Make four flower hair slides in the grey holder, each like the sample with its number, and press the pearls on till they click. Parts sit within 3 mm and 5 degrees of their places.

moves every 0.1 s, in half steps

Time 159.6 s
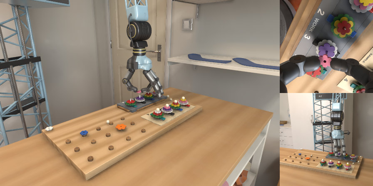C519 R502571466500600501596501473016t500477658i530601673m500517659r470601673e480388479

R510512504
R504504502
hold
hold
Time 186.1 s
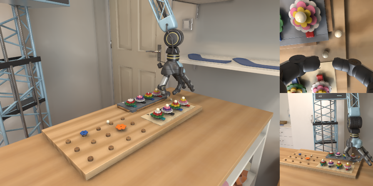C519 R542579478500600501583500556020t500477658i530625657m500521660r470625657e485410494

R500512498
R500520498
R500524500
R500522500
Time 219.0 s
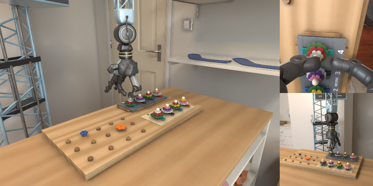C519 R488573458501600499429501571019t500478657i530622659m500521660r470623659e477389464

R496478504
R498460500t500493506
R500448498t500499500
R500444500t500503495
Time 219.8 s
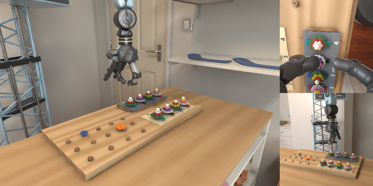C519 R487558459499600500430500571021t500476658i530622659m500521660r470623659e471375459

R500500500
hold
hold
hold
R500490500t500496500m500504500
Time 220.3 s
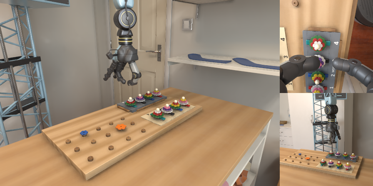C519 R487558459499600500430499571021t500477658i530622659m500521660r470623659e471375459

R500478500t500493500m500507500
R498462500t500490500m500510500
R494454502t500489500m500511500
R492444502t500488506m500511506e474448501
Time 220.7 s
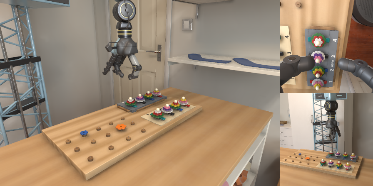C519 R486549459499600500430500571042t500467658i530622659m500532661r470623659e467368458

R490440504t500488511m500511511
R482442505t500488515m500511514
R476446507t500488513m500511512
R468454511t500489508m500510507
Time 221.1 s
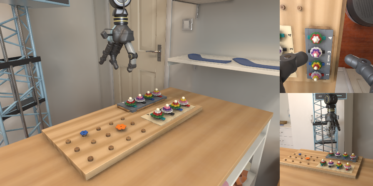C519 R482537460500600500429500571073t500451674i530622659m500548677r470623659e461356459

R460466512t500489503m500510503
R464480511t500489500m500510500
R474492507t500489499m500511500
R486498503t500489499m500512500
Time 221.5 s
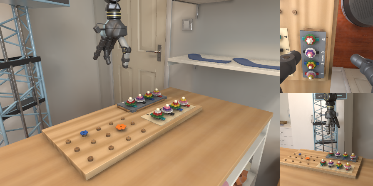C519 R475533462499600500429500571100t500437676i530622659m500560678r470623659e457350462

Rt500489500m500512500
Rt500489500m500511500
Rt500488500m500511500
Rt500487500m500511500
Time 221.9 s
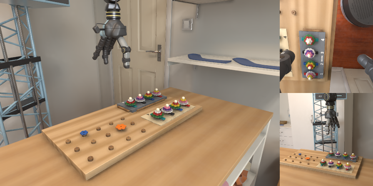C519 R475533462499600500429499571127t500424676i530622659m500575678r470623659e457350463

Rt500488500m500511500
Rt500489500m500511500
Rt500493501m500510500
Rt500495501
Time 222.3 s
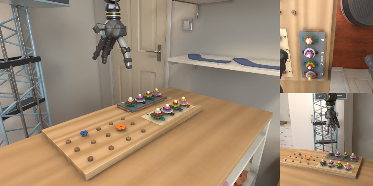C519 R475533462499600500429499571152t500412676i530622659m500589678r470623659e457350463

Rt500495500m500503500
Rt500496499
hold
hold
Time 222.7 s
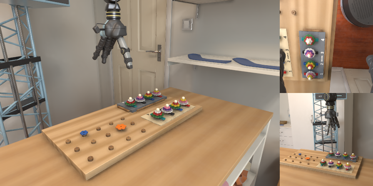C519 R475533462499600500429499571152t500408676i530622659m500591678r470623659e457350463

hold
hold
hold
hold
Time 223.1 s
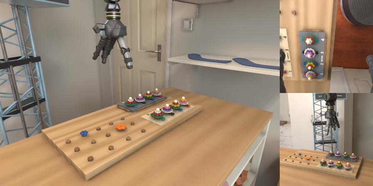C519 R475533462499600500429499571152t500408676i530622659m500591678r470623659e457350463

hold
hold
hold
hold
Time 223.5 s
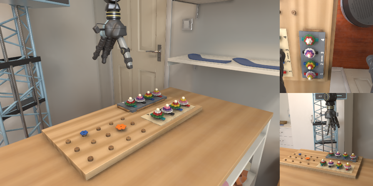C519 R475533462499600500429499571152t500408676i530622659m500591678r470623659e457350463

done
